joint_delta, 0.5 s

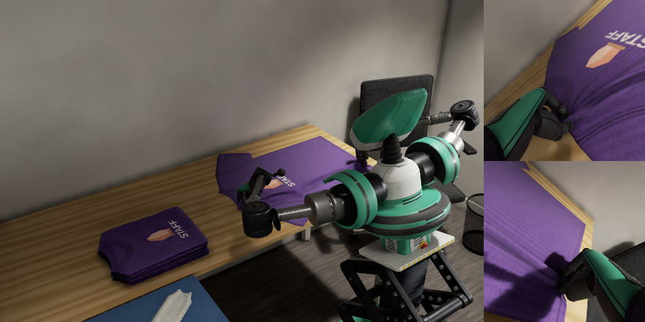R joints -21 112 18 119 62 -39 60, 536 -317 19, 0 1 -100, 100 -1 0, 0, tips 16 36 125, 22 51 126, 2 50 125, -12 47 122, -27 49 110. L joints 97 76 -91 118 56 -58 51, 546 286 20, 0 2 -100, -100 2 0, 2, tips 17 -34 125, 22 -51 126, 8 -50 126, -12 -47 122, -28 -87 110. Torso joints 145. Base. Camera -885 1182 1209, 74 -44 -50, -53 -85 -4

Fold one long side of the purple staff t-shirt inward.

R547510510486584478440500t504539480i496476488m504489494r500500500l500500500 L531485536481555456463498t504460480i496523489m496512493r500500500l500499500 B500500500
